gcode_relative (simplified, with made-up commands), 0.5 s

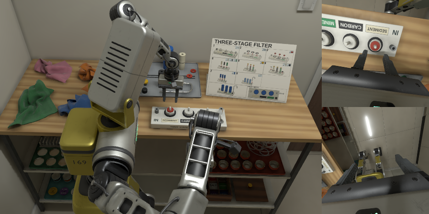R 309 -143 1169, 0 0 -100, 0 -100 0, 110. L 234 404 960, 0 -12 -99, -99 12 -1, 46. Base. Camera 193 -676 1938, 0 72 -69, 100 1 1

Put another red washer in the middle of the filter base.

T2 G91 G1 X0.3 Y28.4 Z8.7 A2.5 B-0.2 C40.6 S45.6
